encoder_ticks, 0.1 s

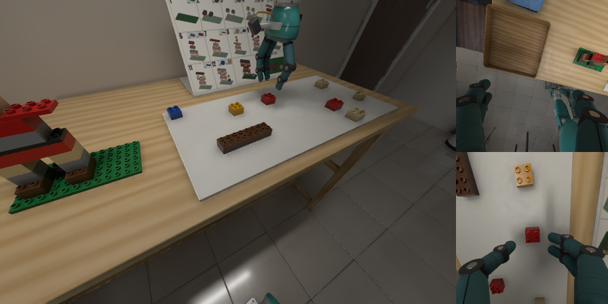R joints 84 91 -90 103 95 -63 44, 435 -422 839, 1 0 -100, 97 -24 1, 51, tips 0 -35 145, 12 33 147, -12 34 147. L joints 107 94 -68 96 -71 106 -60, 441 400 1124, 0 0 -100, 0 -100 0, 126, tips 0 75 145, 12 -74 147, -12 -74 147. Torso joints 454. Base. Head -39 46. Camera 169 -51 1000, 54 -44 -72, -63 -78 0
3009,3081,1022,3220,3124,1330,2546,51,0,-35,145,12,33,147,-12,34,147,3261,3112,1272,3135,1235,3250,1362,126,0,75,145,12,-74,147,-12,-74,147,454,0,0,2048,1605,2568

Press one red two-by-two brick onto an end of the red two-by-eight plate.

2996,3076,1007,3206,3117,1356,2534,52,0,-35,145,12,34,147,-12,34,147,3260,3112,1271,3135,1235,3250,1362,126,0,75,145,12,-74,147,-12,-74,147,455,0,0,2048,1607,2568
